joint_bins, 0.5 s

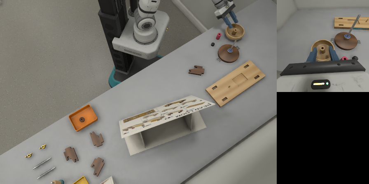R joints -33 14 128 -90 44 -49, 554 140 944, 75 -33 -57, -40 -91 0, 41. Torso joints 391. Camera 422 -853 2078, -19 33 -93, 93 36 -6

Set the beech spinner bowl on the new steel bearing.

129 133 127 121 129 135 94 128
